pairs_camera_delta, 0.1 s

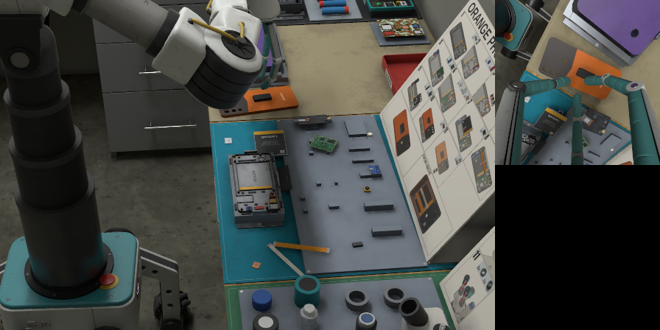R 20 -173 1664, 0 78 62, 99 -10 12, 26, tips 0 -19 200, 17 10 199, -17 9 200. Base. Camera 958, 0 -78 -62

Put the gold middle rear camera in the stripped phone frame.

position x=+4 y=+21 z=-31 rotation rx=+0.0 ry=+0.0 rz=+0.1 grip=+1 thumb thumb_x=+0 thumb_y=+0 thumb_z=+0 index index_x=+0 index_y=+0 index_z=+0 middle middle_x=+0 middle_y=+0 middle_z=+0 | base forward=+0 left=+0 turn_left=+0.0
